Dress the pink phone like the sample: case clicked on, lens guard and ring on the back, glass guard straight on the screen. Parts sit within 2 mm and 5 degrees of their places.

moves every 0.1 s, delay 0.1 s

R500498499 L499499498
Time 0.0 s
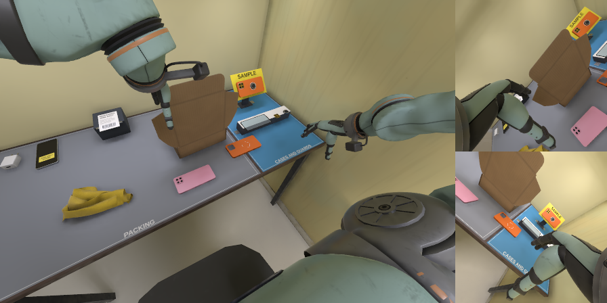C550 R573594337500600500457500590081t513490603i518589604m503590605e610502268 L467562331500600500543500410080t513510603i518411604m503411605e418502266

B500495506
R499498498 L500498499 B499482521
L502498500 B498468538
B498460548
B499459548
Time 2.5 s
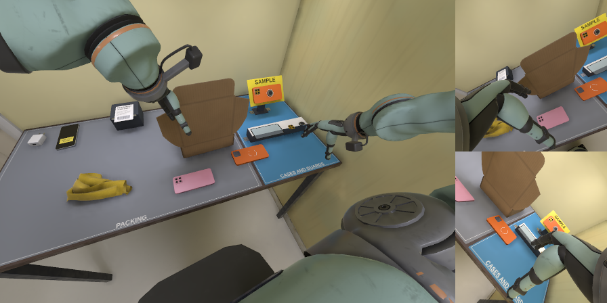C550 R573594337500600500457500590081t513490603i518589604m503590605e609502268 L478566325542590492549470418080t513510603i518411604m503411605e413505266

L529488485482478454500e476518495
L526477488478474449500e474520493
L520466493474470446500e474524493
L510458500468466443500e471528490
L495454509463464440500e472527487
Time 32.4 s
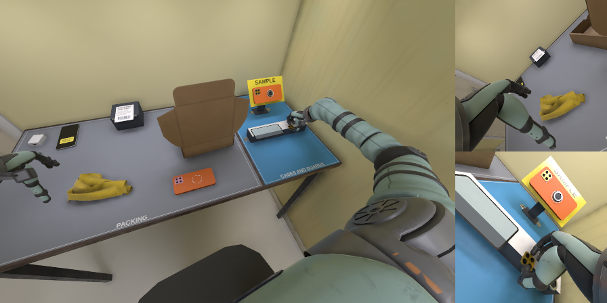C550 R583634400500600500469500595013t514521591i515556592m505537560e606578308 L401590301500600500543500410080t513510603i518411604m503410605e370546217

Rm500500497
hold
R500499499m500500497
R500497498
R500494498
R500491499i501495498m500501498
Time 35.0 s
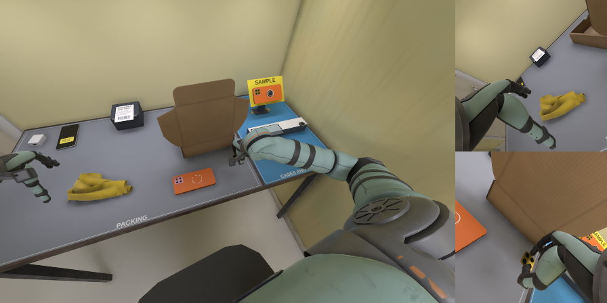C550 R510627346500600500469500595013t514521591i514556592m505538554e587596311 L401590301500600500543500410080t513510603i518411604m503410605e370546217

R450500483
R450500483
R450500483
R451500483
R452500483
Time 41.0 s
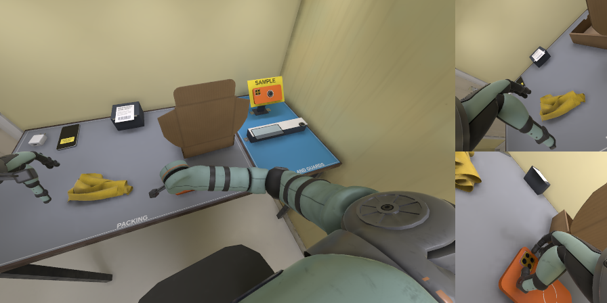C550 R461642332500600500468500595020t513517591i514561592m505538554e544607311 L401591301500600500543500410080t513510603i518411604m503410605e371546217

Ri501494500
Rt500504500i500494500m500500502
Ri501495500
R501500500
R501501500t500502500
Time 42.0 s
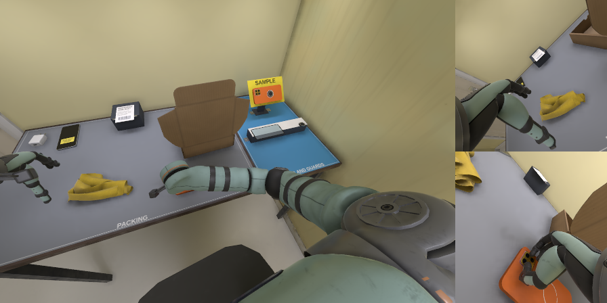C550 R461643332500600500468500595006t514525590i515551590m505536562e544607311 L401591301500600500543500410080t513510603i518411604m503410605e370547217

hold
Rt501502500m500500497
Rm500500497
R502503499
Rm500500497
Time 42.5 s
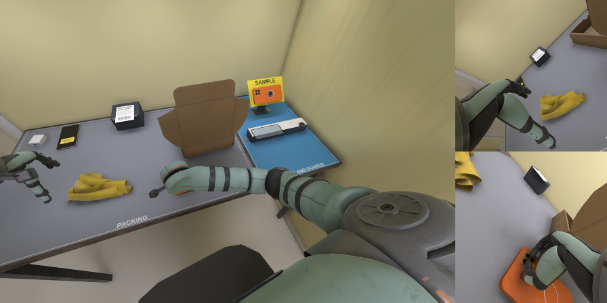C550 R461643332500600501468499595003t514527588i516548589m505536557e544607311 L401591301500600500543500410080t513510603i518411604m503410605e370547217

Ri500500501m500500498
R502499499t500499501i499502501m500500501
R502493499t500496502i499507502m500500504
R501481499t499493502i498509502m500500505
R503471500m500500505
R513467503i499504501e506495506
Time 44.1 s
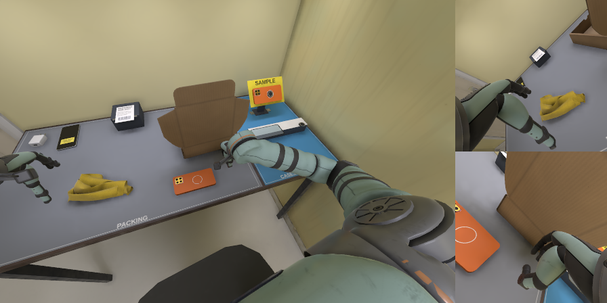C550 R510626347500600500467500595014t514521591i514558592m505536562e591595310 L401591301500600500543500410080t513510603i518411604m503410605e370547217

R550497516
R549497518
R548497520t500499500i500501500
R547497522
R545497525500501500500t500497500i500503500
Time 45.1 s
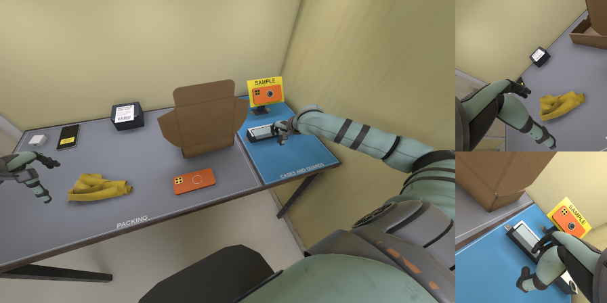C550 R559624374500600500468500595019t514517591i514562592m505536562e616570298 L401591301500600500543500410080t513510603i518411604m503410605e370547217

R540497532t500498500i500502500
R540497532t500497500i500503500
R539496532501501499500
R539497532t499497500i499503500
R539497531
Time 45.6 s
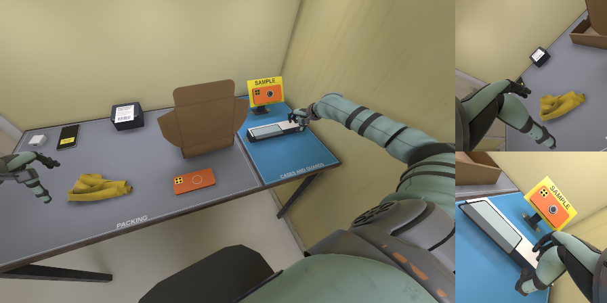C550 R583623394500600500469500595026t513513591i513566592m505536562e613569303 L401591301500600500543500410080t513510603i518411604m503410605e370547217

R536497529t499497500i499502500
R531499525t500498500
R519507515500501499500i500501500
R507513506
R501509501
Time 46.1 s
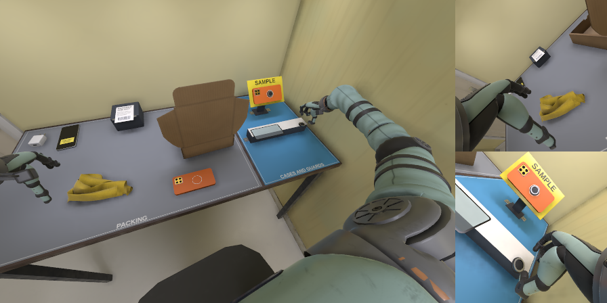C550 R598626405500600500470500595029t513510591i513568592m505536562e604574311 L401591301500600500543500410080t513510603i518411604m503410605e370547216

hold
hold
hold
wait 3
R499498498
hold
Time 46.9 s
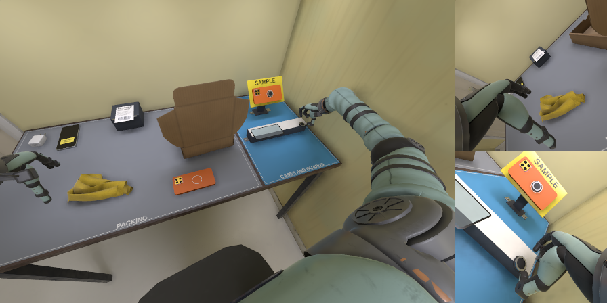C550 R597627406500600500470500595029t513510591i513568592m505536562e604574312 L401591301500600500543500410080t513510603i518411604m503410605e370547217

R499498499
hold
hold
hold
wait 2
R500504498
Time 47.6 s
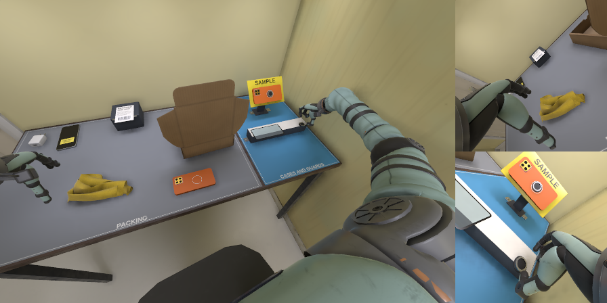C550 R597627406500600500470500595029t513510591i513568592m505536562e604574312 L401591301500600500543500410080t513510603i518411604m503410605e370547217

R500510499
R500510499
R499508499
R500506499
R499504499
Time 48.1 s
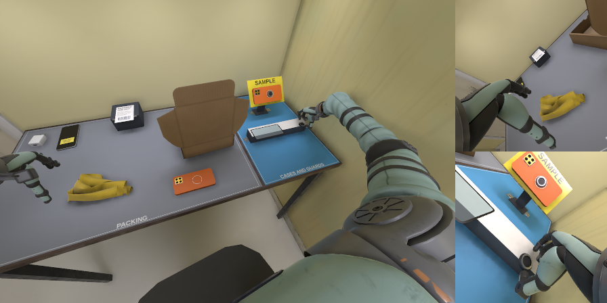C550 R597632406500600500470500595029t513510591i513568592m505536562e602577312 L401591301500600500543500410080t513510603i518411604m503410605e370547217

R499501499
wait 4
R500499498
R500500498
Rt500502500i500497500
R500500499t500505500i500495500
hold
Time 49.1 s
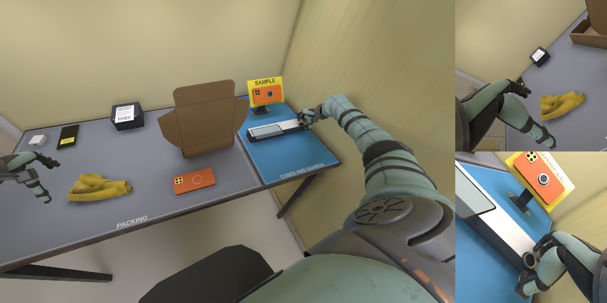C550 R597634406500600500470500595028t513511591i513567591m505536562e601578313 L401591301500600500543500410080t513510603i518411604m503410605e370547217

Rt501504500i501495501
Rt501503500i501495501
hold
Ri500495500
Rt500501500i500495500
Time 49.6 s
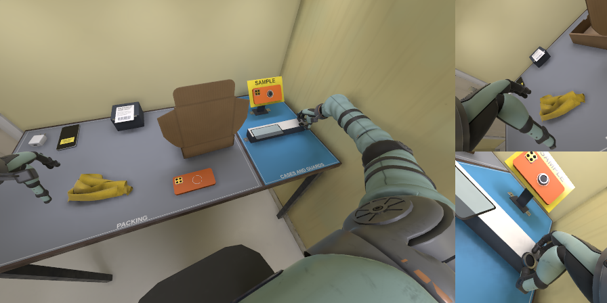C550 R597634406500600500470500595020t514516591i514561591m505536562e601578313 L401591301500600500543500410080t513510603i518411604m503410605e370547217

Rt500502500i500495500
Rt500504500i500500501
Rt501504500i500501500
Rt500501499i500498499
Rt500503499i501495499m500500498
Rt500502499m500500497
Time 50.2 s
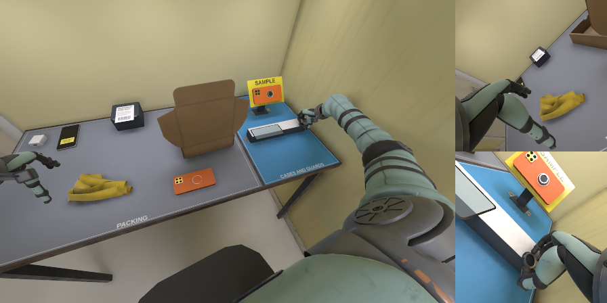C550 R597634406500600500470500595016t514519591i514559591m505536562e601578313 L401591301500600500543500410080t513510603i518411604m503410605e370547217

hold
R500500498m500500497
Rm500500497
hold
Rm500500497
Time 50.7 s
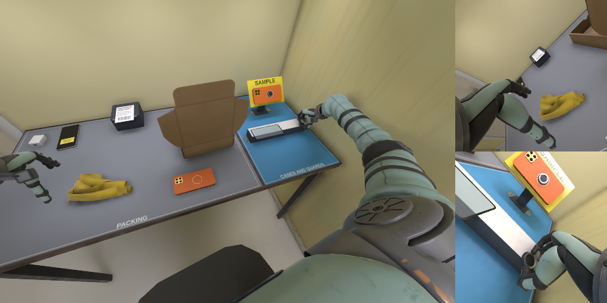C550 R597634406500600500470500595016t514519591i514558591m505536557e601578313 L401591301500600500543500410080t513510603i518411604m503410605e370547217

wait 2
R500498498
R500495498m500501499
R500492498
R499488498
R498482498t500501499i500497499m500500501
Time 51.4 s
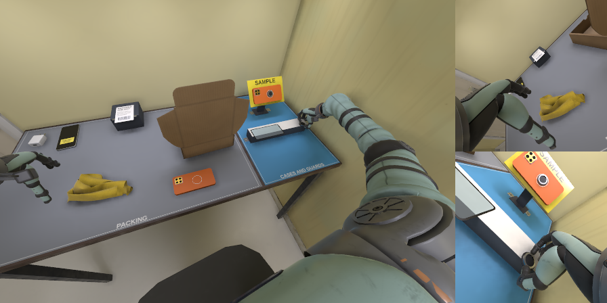C550 R597632406500600500470500595016t514519591i514558592m505537554e602576312 L401591301500600500543500410080t513510603i518411604m503410605e370547217

R496477496m500500502
R485482488
R473491480
R464497473
R459499468
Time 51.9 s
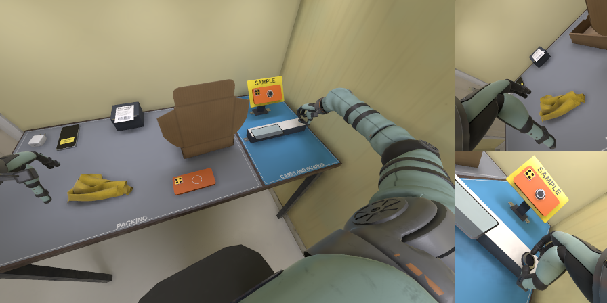C550 R589625400501600500470500595016t514519591i514558592m505537556e611571305 L401591301500600500543500410080t513510603i518411604m503410605e370547217

R457500466t500502499i501496498
R456500467
R456500468i501495498m500500499
R457500468
R457500467m500500498
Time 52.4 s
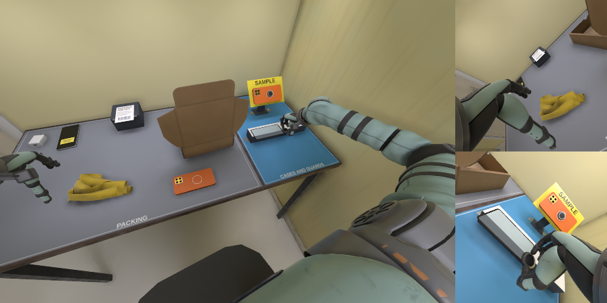C550 R567626384501600500470500595016t514519591i514558592m505537556e615569301 L401591301500600500543500410080t513510603i518411604m503410605e370547217

R457500467
R457500468
R457500469
R457500468
R457500468
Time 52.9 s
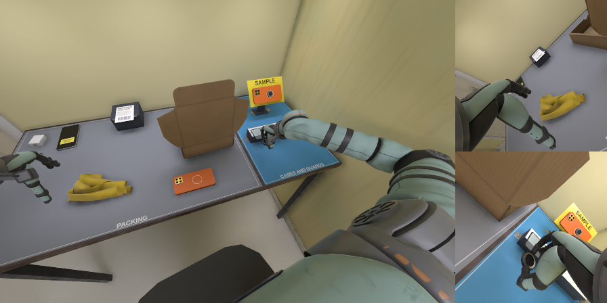C550 R543627367501600500470500595016t514519591i514558592m505537554e612575303 L401591301500600500543500410080t513510603i518411604m503410605e370547217

R457500469
R457499470
R455499471
R454500473500499501500
R453500476
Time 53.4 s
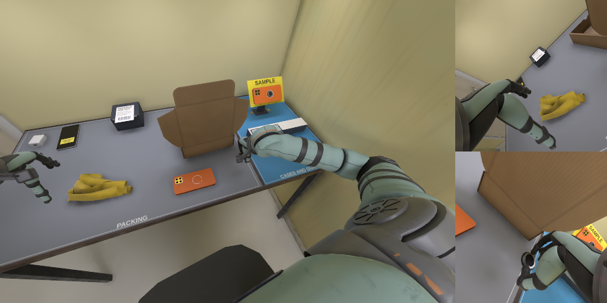C550 R516627349500600500470500595016t514519591i514558592m505537554e594592310 L401591301500600500543500410080t513510603i518411604m503410605e370547217

R453500478
R452500478
R452500479
R454501481
R458504482500499500500
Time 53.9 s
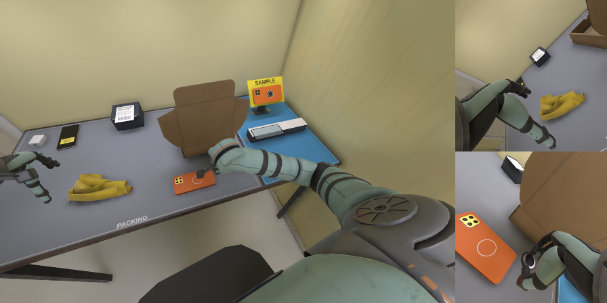C550 R492628338500600500469500595016t514519591i514558592m505537554e572603313 L401591301500600500543500410080t513510603i518411604m503410605e370547217

R471514487
R485523493
R495524497e500502499
R500521499e504500500
R502512500t499502499i500496499e503500500
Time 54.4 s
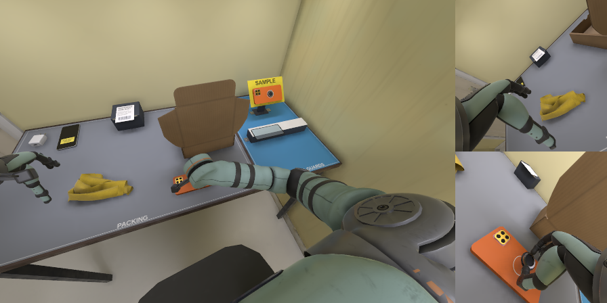C550 R478639332500600500469500595016t514519591i514558592m505537554e559607311 L401591301500600500543500410080t513510603i518411604m503410605e371546217

Rt499501499i500497499m500500501
Rm500500502
hold
Rm500500502
hold
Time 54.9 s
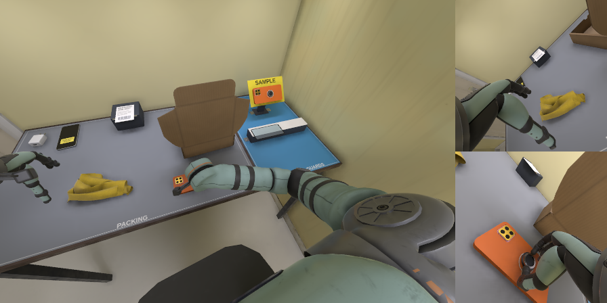C550 R478641332500600500468500595016t514519591i514558592m505537556e560607311 L401590301500600500543500410080t513510603i518411604m503410605e371546217

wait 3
R502499500
hold
R502499500
hold
hold
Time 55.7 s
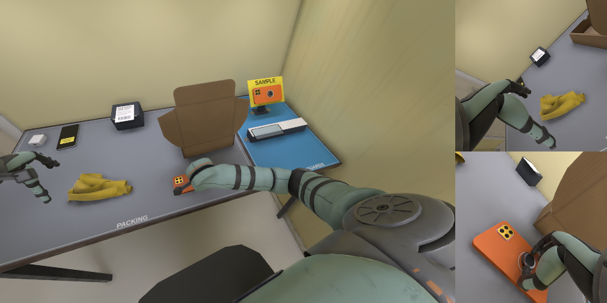C550 R478641333500600500468500595016t514519591i514558592m505537557e560607311 L401590301500600500543500410080t513510603i518411604m503410605e370546217

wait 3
R501501499
R501504499
R501504500
R501503500
hold
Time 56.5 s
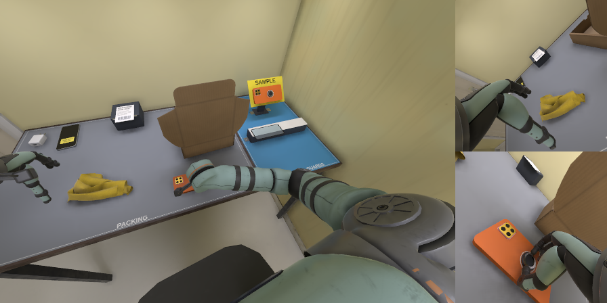C550 R478643333500600500468500595016t514519591i514558591m505537557e560608311 L401590301500600500543500410080t513510603i518411604m503410605e370547217

hold
hold
hold
Rt500502500i500496499m500500499
hold
Rm500500498
Rt501503499i501495499
hold
Rm500500499
hold
hold
R501499500
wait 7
Rt500502499i500497499
Rt500501500i500499500
Rt500499500i500501500
Rt500498500i500502500
R501499500t500497500i500503500
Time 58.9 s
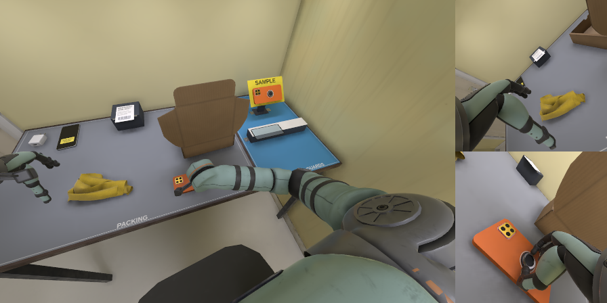C550 R478643333500600500468500595017t514518591i514558592m505537554e560607311 L401590301500600500543500410080t513510603i518411604m503410605e370547217

Rt500497500i500503500
Rt499496500i499504500
hold
Ri500501500
hold
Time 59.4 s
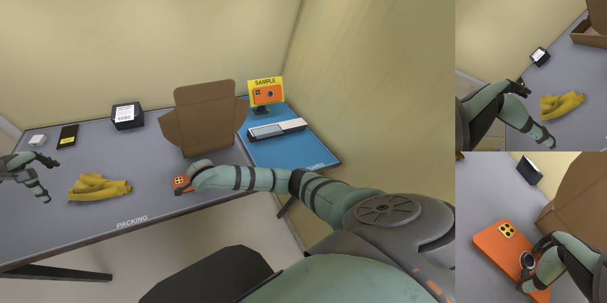C550 R478643333500600500468500595024t513513591i514563591m505537554e561607311 L401590301500600500543500410080t513510603i518411604m503410605e370546217

hold
R501495499
R500493498t501503500i500497500m500499508
R500494498t501509500i500495500
R501496499t501512499i500495500
R501498500i500495500
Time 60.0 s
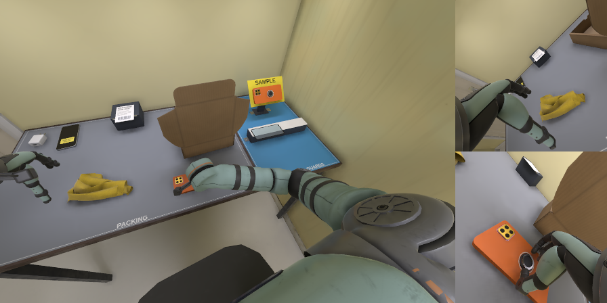C550 R478641333500600500468500595017t514518591i514559591m506536561e560608311 L401590301500600500543500410080t513510603i518411604m503410605e370546217

R501500500i501495500
Rt499495500i500499500
R501501499t500497500i501496499m500500498
R501502499t500499500i500498500m500500501
R501502500t501503500m500500501
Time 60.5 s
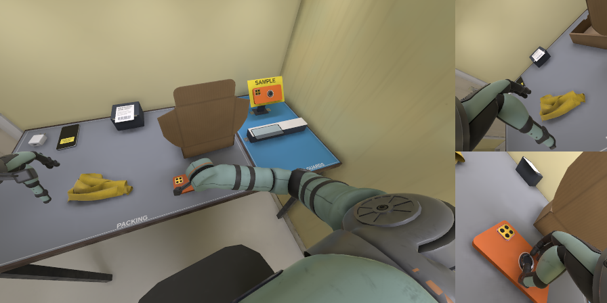C550 R478642333500600500468500595011t514522590i515554591m506536561e560608310 L401590301500600500543500410080t513510603i518411604m503410605e370546217

R501503500t501504500
R501504499t500501500i500498500m500500499
Rt500502499i500497499m500500497
hold
Ri500497500m500500497
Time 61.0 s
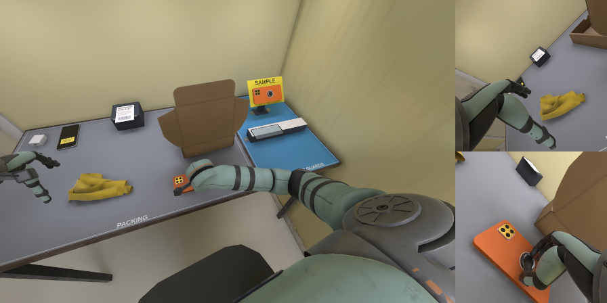C550 R478642333500600501469499595007t514525589i515552590m506536561e560608311 L401591301500600500543500410080t513510603i518411604m503410605e370547217

Rt501501501m500500497
hold
hold
R501498499t501501501i500500501m500500498
R501493499t500499501i499503501m500500499
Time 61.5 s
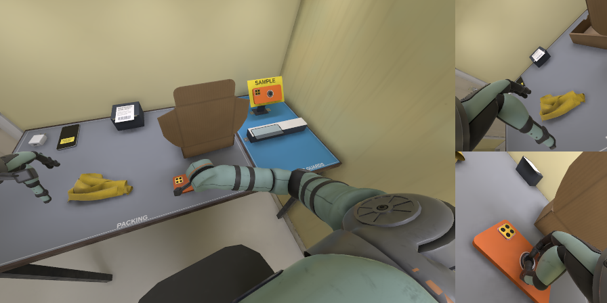C550 R478642333500600500468499595003t514527588i516549589m506536557e560608311 L401590301500600500543500410080t513510603i518411604m503410605e370547217

R499486498t500495501i499507501m500500503
R497481497t499493501i498509501m500500505
R496481496i499507501m500500505
R496484496e491498503
R498490498
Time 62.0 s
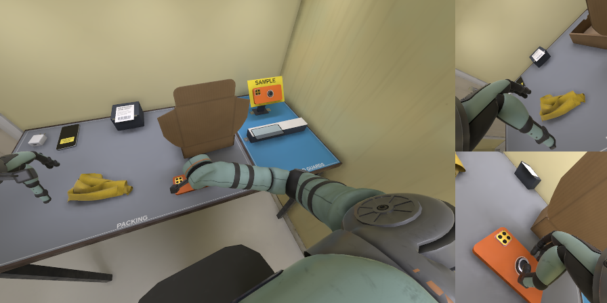C550 R476635332500600500468500595014t514521590i514558591m506536561e557608311 L401590301500600500543500410080t513510603i518411604m503410605e370546217

hold
hold
hold
hold
Rt500498503i500504505m499500504
Rt501490511i500513512m499502518
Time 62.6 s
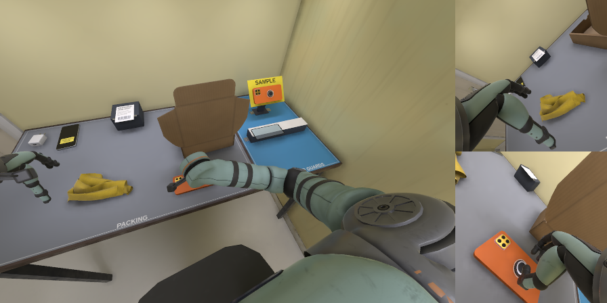C550 R476633331500600500468500595015t514520590i514559591m506536562e556607311 L401590301500600500543500410080t513510603i518411604m503410605e370546217

Rt500479514i501524513m498520536
Rt501474510i503523508m498547538
Rt499479503i504517501m499546525
Rt499489499m500535508
Rt498495499m500517500
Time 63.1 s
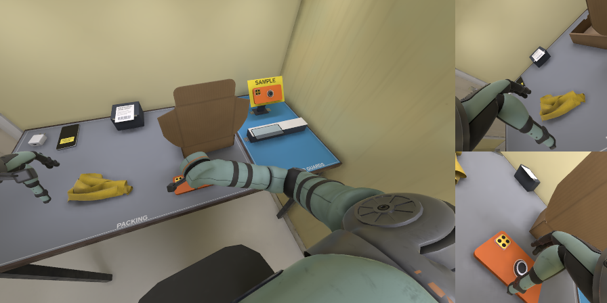C550 R476633331500600500468500595078t514493604i517588605m503578606e556607311 L401590301500600500543500410080t513510603i518411604m503410605e371546217

hold
hold
R501507500
R501515500
R502514500
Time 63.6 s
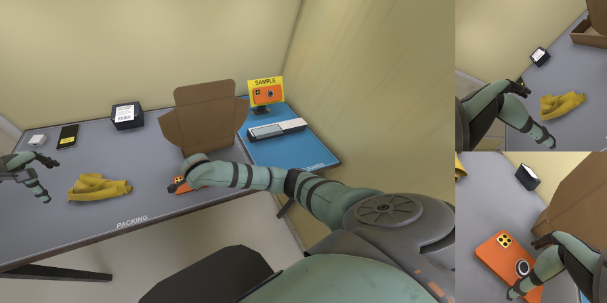C550 R476636332500600500468500595081t513490603i518589604m503589605e557608311 L401590301500600500543500410080t513510603i518411604m503410605e371546217

R501511500t500507501i500497501m500497500
R501509499t500509501i500492501m500492500
R501507499t500508501i500489501m500488500
R501504500t500506500i500495500m500495500
Rt500502500i500501500m501500500
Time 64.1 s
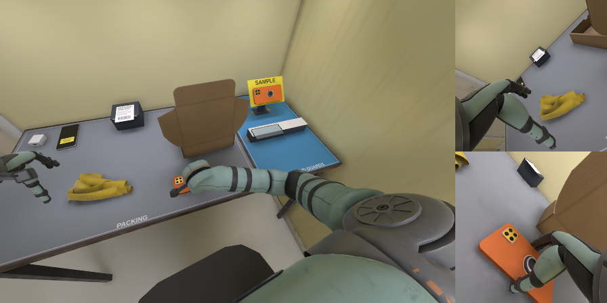C550 R476642332500600501469499595073t512497604i518581605m503582605e558608310 L401590301500600500543500410080t513510603i518411604m503410605e370546217

Rt500511501i500496501m500498500
Rt501519501i500489502m500494501
Rt501525501i500484502m500491501
Rt501523500
Rt501524499i499483501m500490500
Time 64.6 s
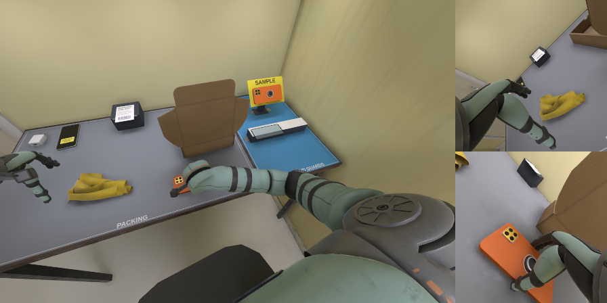C550 R476642332500600501468499595070t512500605i518582606m503583605e558608310 L401590301500600500543500410080t513510603i518411604m503410605e370547217

hold
R501500499499500501500
R502493499498500504500 L504499501502500496500
R503485499497500508500 L508500503503501492500
R502482499496500512500e515494504 L512501504505501488500
R501483499495500514500 L514503504506501485500
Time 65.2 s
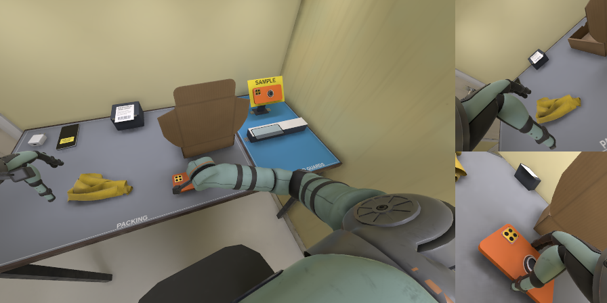C550 R476637331488599497469500595069t512500604i517581606m503582605e563607310 L404591302512599504542499409080t513510603i518411604m503410605e370548215

R501485499495500516500 L514503505507501484500
R502488498495500516500 L514503505507501484500
R502488499494500516500 L514503505507501484500
R501488499494500517500 L515503506507501483500
R501489499495500517500 L515504506506501483500
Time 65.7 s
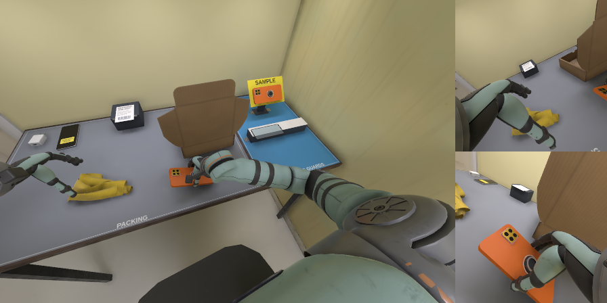C550 R475631331462592487468500595069t512500604i517581606m503582605e572606309 L412593306539591515540498408080t513510603i518411604m503410605e370552212

R501489499495500516500e518499493 L514504505507501484500
R501489499495501516500e517499493 L514504505507501484500
R501489498495501517500 L515504506507501484500
R501489498494500517500 L515504506507501484500
R500489498494500516500 L515505505507501483500
